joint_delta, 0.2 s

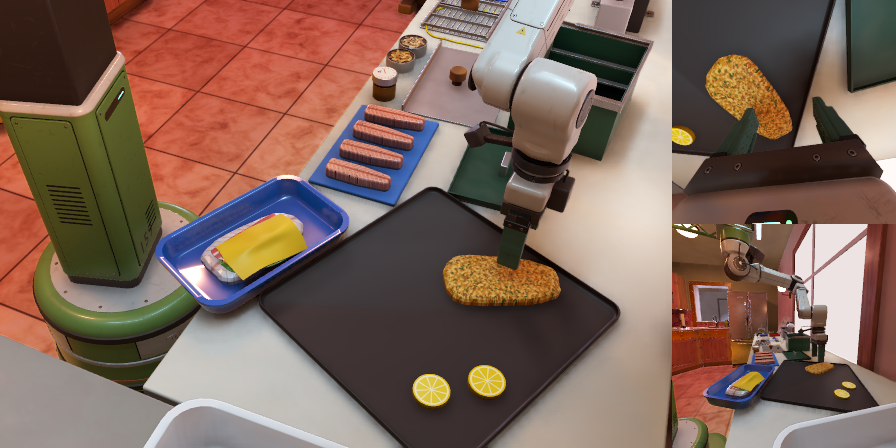R joints -7 89 132 117 114 54 83, 663 -258 901, 0 0 -100, 37 93 0, 77. Torso joints 563. Base. Camera 497 -942 1559, -9 72 -69, 99 12 0

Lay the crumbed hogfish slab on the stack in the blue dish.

R441490511552550521587494 B500500500
